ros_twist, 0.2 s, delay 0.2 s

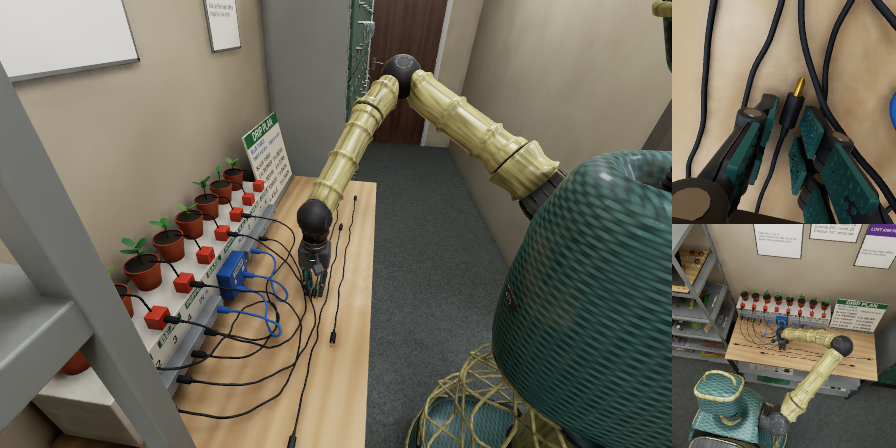R 636 -121 20, 0 0 -100, 100 6 0, 23. Base. Camera 487 494 652, 13 -82 -55, -98 -17 3

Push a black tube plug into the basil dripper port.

twist: {linear: {x: 0.001, y: -0.001, z: 0.003}, angular: {x: 0.00, y: 0.00, z: 0.00}}
gripper: {position: 0.000}
cmd_vel: {linear: {x: 0.000, y: 0.000}, angular: {z: 0.00}}
